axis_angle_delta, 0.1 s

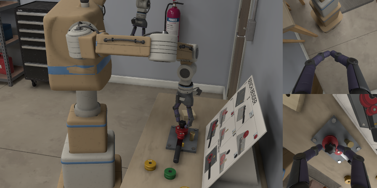R 429 -235 928, 0 1 -100, 45 -89 -1, 40, tips 0 -29 146, 0 28 147. L 280 466 1065, -15 -20 -97, -82 58 1, 0, tips 0 8 145, 0 -5 146. Base. Camera 166 -1342 1599, 7 90 -43, 100 -7 1

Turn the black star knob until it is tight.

right position: 0.0 0.0 -0.1; rotation: -0.53 -0.76 0.38 0.2; gripper: 3.4; thumb: 0.0 0.5 0.0; index: 0.0 -0.5 0.0
left position: 0.0 -0.1 0.0; rotation: 0.87 0.20 0.46 0.1; thumb: 0.0 -0.2 -0.1; index: 0.0 0.3 -0.1
